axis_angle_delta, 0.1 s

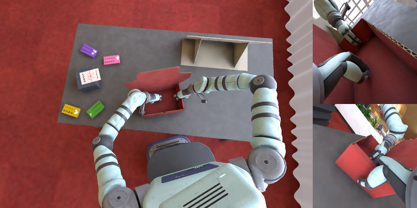R 423 -120 808, 1 12 -99, 11 99 12, 10, tips 13 26 103, 17 48 106, 3 49 105. L 449 23 791, 0 0 -100, -9 100 0, 0, tips 14 -37 100, 17 -46 101, 4 -50 102. Base. Camera 199 67 1886, 21 -4 -98, -27 -96 -2

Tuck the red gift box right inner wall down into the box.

right position: 0.1 0.0 0.1; gripper: 0.0; thumb: 0.3 2.5 -1.1; index: -0.1 -2.3 -0.9; middle: 0.1 -0.7 -0.3
left position: -0.1 0.2 -0.6; rotation: 0.96 0.01 -0.26 0.2; gripper: 3.0; thumb: -0.1 1.9 0.5; index: 0.1 -1.8 0.5; middle: 0.0 -1.3 0.5
base: 0.0 0.0 0.0
